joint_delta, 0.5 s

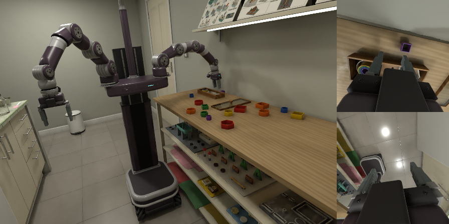R joints 38 41 5 88 0 47 -38, 425 -469 190, 0 0 -100, 0 -100 0, 94. L joints 102 67 6 58 2 39 -10, -52 748 67, -1 16 -99, 100 7 0, 52. Torso joints 794. Base. Camera 1401 -272 478, -89 32 -33, 37 92 -10

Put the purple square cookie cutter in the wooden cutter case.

L455549477434490495560500 B500500500
